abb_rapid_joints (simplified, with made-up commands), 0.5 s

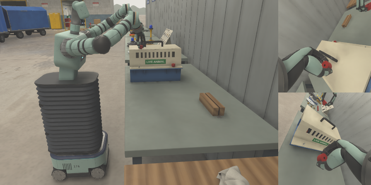R joints 90 69 -44 101 128 -91 28, 530 -161 307, 1 0 -100, 58 82 1, 22, tips 13 21 104, 17 55 105, 4 55 106. L joints 113 74 -63 104 121 -96 67, 533 169 368, 1 1 -100, -94 35 0, 21, tips 12 -22 105, 18 -55 106, 2 -56 105. Torso joints 179. Base. Camera 447 -1490 507, 5 93 -37, 100 -6 -2
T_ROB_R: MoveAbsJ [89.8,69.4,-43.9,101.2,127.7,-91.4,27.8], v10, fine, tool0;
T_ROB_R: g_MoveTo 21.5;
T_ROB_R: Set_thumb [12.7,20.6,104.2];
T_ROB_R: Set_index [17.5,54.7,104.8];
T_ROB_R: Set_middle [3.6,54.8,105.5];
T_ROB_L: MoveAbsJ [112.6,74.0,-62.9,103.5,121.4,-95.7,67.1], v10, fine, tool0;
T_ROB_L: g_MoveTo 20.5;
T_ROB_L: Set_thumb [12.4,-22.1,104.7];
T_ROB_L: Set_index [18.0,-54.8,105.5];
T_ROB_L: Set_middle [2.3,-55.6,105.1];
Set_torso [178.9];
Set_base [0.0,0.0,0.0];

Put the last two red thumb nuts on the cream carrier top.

T_ROB_R: MoveAbsJ [89.4,69.7,-43.7,101.2,127.8,-91.3,27.4], v300, fine, tool0;
T_ROB_R: g_MoveTo 6.0;
T_ROB_R: Set_thumb [12.8,29.1,102.2];
T_ROB_R: Set_index [17.1,49.9,103.6];
T_ROB_R: Set_middle [3.9,50.5,104.0];
T_ROB_L: MoveAbsJ [112.9,73.6,-63.1,103.4,121.4,-95.9,67.5], v300, fine, tool0;
T_ROB_L: g_MoveTo 5.9;
T_ROB_L: Set_thumb [13.4,-37.0,100.8];
T_ROB_L: Set_index [17.4,-45.7,103.1];
T_ROB_L: Set_middle [2.7,-50.9,103.5];
Set_base [-5.6,118.6,-0.2];
